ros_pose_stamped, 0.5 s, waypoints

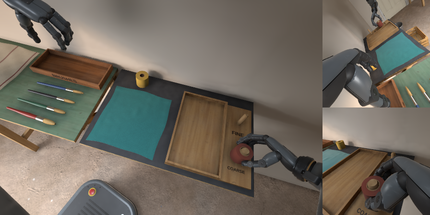R 548 -415 911, -32 59 -74, 88 47 0, 47, tips 17 14 124, 26 77 125, 6 77 125, -15 70 121. L 458 263 1087, 1 -1 -100, -36 93 -1, 75, tips 17 -1 124, 28 -93 125, 6 -93 125, -17 -93 121. Base. Camera 250 -253 1438, 47 25 -85, 53 -85 5
right_pose: {position: {x: 0.5476, y: -0.4149, z: 0.9106}, orientation: {x: -0.479, y: -0.800, z: -0.184, w: 0.311}}
right_gripper: {position: 0.0468}
right_thumb: {thumb_x: 0.0173, thumb_y: 0.0140, thumb_z: 0.1239}
right_index: {index_x: 0.0263, index_y: 0.0775, index_z: 0.1247}
right_middle: {middle_x: 0.0056, middle_y: 0.0771, middle_z: 0.1250}
right_ring: {ring_x: -0.0147, ring_y: 0.0703, ring_z: 0.1213}
left_pose: {position: {x: 0.4582, y: 0.2628, z: 1.0874}, orientation: {x: -0.181, y: 0.984, z: -0.004, w: 0.003}}
left_gripper: {position: 0.0752}
left_thumb: {thumb_x: 0.0171, thumb_y: -0.0009, thumb_z: 0.1241}
left_index: {index_x: 0.0277, index_y: -0.0926, index_z: 0.1250}
left_middle: {middle_x: 0.0056, middle_y: -0.0926, middle_z: 0.1246}
left_ring: {ring_x: -0.0167, ring_y: -0.0930, ring_z: 0.1210}
base: {forward: 0.0000, left: 0.0000, turn_left: 0.000}

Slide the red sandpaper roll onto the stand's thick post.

right_pose: {position: {x: 0.5469, y: -0.4147, z: 0.9000}, orientation: {x: -0.480, y: -0.800, z: -0.183, w: 0.310}}
right_gripper: {position: 0.0407}
right_thumb: {thumb_x: 0.0177, thumb_y: 0.0141, thumb_z: 0.1237}
right_index: {index_x: 0.0263, index_y: 0.0764, index_z: 0.1247}
right_middle: {middle_x: 0.0056, middle_y: 0.0763, middle_z: 0.1247}
right_ring: {ring_x: -0.0149, ring_y: 0.0702, ring_z: 0.1213}
left_pose: {position: {x: 0.4578, y: 0.2632, z: 1.0873}, orientation: {x: -0.181, y: 0.984, z: -0.004, w: 0.003}}
left_gripper: {position: 0.0755}
left_thumb: {thumb_x: 0.0172, thumb_y: -0.0005, thumb_z: 0.1241}
left_index: {index_x: 0.0277, index_y: -0.0931, index_z: 0.1248}
left_middle: {middle_x: 0.0056, middle_y: -0.0924, middle_z: 0.1246}
left_ring: {ring_x: -0.0170, ring_y: -0.0928, ring_z: 0.1211}
